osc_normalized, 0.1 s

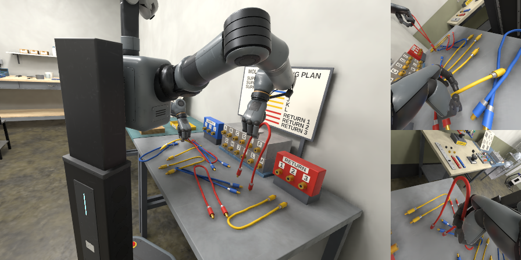R 215 -455 1054, 24 -3 -97, -96 16 -24, 0, tips 13 46 103, 24 44 105, 6 45 63, -14 43 57. L 436 -13 865, 1 -1 -100, 55 84 0, 0, tips 18 -35 108, 24 -54 110, 6 -45 63, -14 -43 56. Base. Camera -492 -557 1279, 85 43 -30, 47 -88 8

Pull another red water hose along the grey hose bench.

[0.001, -0.002, 0.002, 0.000, 0.000, -0.007, 1.00, 0.000, 0.000, 0.000, 0.000, 0.000, 0.000, 0.000, 0.000, 0.000, 0.000, 0.000, 0.000, 0.000, 0.000, 0.000, 0.000, 0.000, 0.000, 1.00, 0.000, 0.000, 0.000, 0.000, 0.000, 0.000, 0.000, 0.000, 0.000, 0.000, 0.000, 0.000, 0.000, 0.000, 0.000]
